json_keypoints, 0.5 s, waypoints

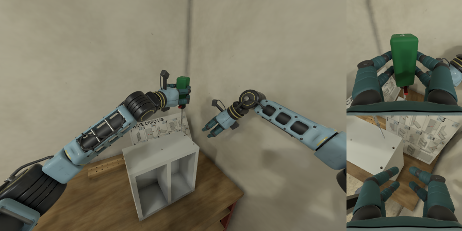R 652 -172 349, 34 51 -79, 83 -56 0, 20, tips 18 -18 131, 19 18 131, -19 18 131, -19 -19 131. L 668 -47 529, 79 -61 -3, -61 -79 -3, 35, tips 19 24 129, 19 -27 131, -19 -26 131, -19 25 131. Base. Head -1 27. Camera 148 -2 682, 89 -1 -45, -1 -100 0
{"right": {"points": [611.0, -233.0, 443.9, 635.8, -160.6, 349.4, 668.7, -182.9, 349.3], "thumb": [18.4, -18.3, 130.8], "index": [18.6, 17.7, 131.0], "middle": [-18.6, 18.0, 131.0], "ring": [-18.6, -18.5, 131.2]}, "left": {"points": [573.1, 26.4, 532.6, 651.4, -68.5, 528.1, 684.8, -25.2, 529.7], "thumb": [19.0, 24.0, 129.5], "index": [18.6, -27.0, 130.9], "middle": [-18.6, -25.9, 130.8], "ring": [-18.6, 25.0, 130.6]}, "base": [0.0, 0.0, 0.000], "head": [-0.013, 0.464]}

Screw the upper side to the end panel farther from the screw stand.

{"right": {"points": [610.7, -232.7, 445.1, 635.7, -160.5, 350.5, 668.3, -182.5, 350.5], "thumb": [18.3, -18.0, 131.5], "index": [18.6, 17.6, 131.1], "middle": [-18.6, 17.7, 130.9], "ring": [-18.6, -18.2, 131.1]}, "left": {"points": [573.0, 29.5, 531.6, 655.9, -59.5, 527.4, 680.3, -27.9, 528.6], "thumb": [19.0, -16.4, 105.0], "index": [17.6, 30.1, 83.9], "middle": [-19.6, 30.0, 82.8], "ring": [-19.6, -30.1, 84.6]}, "base": [-0.1, -0.1, 0.000]}
